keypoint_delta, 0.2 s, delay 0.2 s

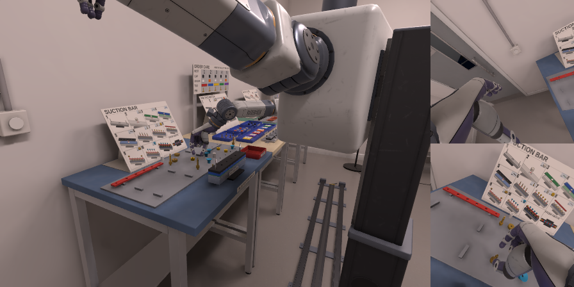R -73 319 956, -12 97 -22, -87 0 48, 14, tips 15 26 124, 16 67 125, 6 43 75, -10 41 66, -21 39 60. L -184 -121 509, 0 100 0, 98 0 -20, 96, tips 15 12 123, 21 -106 124, 4 -106 125, -13 -107 122, -28 -104 102. Base. Camera 1257, 0 28 96, 100 -1 0

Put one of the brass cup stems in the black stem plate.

R500520500503499498495499503t500499500i500501500m500500501r500500501l500500500 L500500500 B500500500
